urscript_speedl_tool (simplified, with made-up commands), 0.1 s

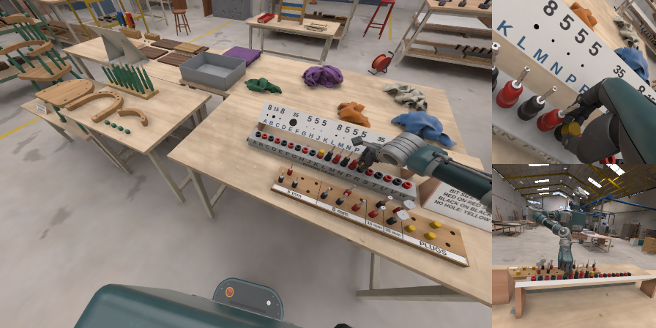R 453 531 407, 4 100 0, 46 -2 89, 10, tips 13 31 124, 24 54 125, 6 59 125, -10 43 55, -22 42 51. Base. Camera 614, 0 79 61, 100 0 0

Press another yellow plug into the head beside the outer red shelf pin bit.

speedl(in_tool([0.006, -0.009, 0.029, 0.00, 0.00, 0.00]), a=5)
rq_move(255)
set_thumb([0.000, 0.000, 0.000])
set_index([0.000, 0.000, 0.000])
set_middle([0.000, 0.000, 0.000])
set_ring([0.000, 0.000, 0.000])
set_little([0.000, 0.000, 0.000])
set_base([0.000, 0.000, 0.00])
